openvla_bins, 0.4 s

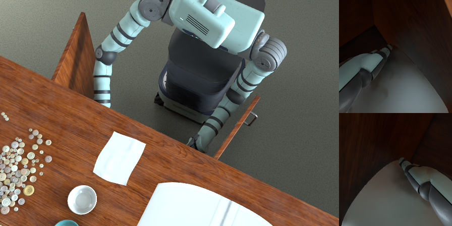R -201 141 1443, 80 27 -53, -56 66 -51, 25, tips 47 87 62, 23 121 81, 6 128 87. L -37 184 1431, -92 -18 -34, 1 -90 45, 25, tips 47 -87 63, 23 -120 81, 4 -129 86. Camera 2067, 6 -35 -93

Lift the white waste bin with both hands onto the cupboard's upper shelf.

122 128 127 128 129 129 26 128 128 128 128 128 128 127 128 128 132 131 126 130 126 123 25 128 128 128 128 128 128 128 128 127
